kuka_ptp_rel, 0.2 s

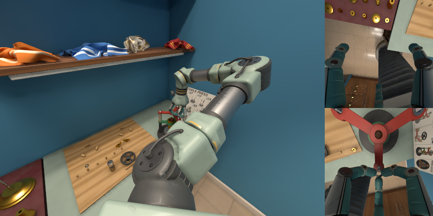R joints 61 143 -84 104 -96 87 -68, -11 -657 227, 0 0 -100, -100 -4 0, 14, tips 0 -15 133, 13 7 132, -13 7 132. L joints 111 9 -89 90 -108 116 -47, 451 -28 325, 0 0 -100, 0 -100 0, 142, tips 0 82 147, 71 -41 147, -71 -41 147. Torso joints 378. Base. Head -84 32. Camera 32 -92 634, 9 -84 -53, -99 -10 0

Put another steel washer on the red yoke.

R: PTP_REL {A1 0.38, A2 -0.33, A3 -0.80, A4 -0.01, A5 -0.24, A6 -0.70, A7 0.41}
R: GRIP(0.0)
